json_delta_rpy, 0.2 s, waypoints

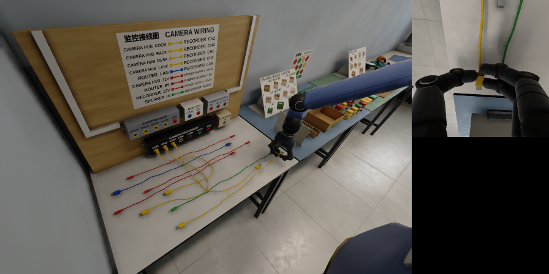R 488 -647 46, -1 -12 -99, 99 -12 1, 6, tips 0 -17 159, 15 8 159, -15 15 160. Base. Camera 288 185 822, 51 -53 -68, -68 -73 6

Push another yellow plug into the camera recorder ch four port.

{"arm": {"position": {"x": 0.9, "y": 0.3, "z": -0.1}, "rotation": {"roll": 0.0, "pitch": 0.3, "yaw": 0.0}, "grip": 0.00, "thumb": {"thumb_x": 0.0, "thumb_y": 18.9, "thumb_z": -12.3}, "index": {"index_x": 0.0, "index_y": -14.7, "index_z": -8.4}, "middle": {"middle_x": 0.0, "middle_y": -15.9, "middle_z": -8.4}}, "base": {"forward": -0.1, "left": 0.0, "turn_left": 0.0}}
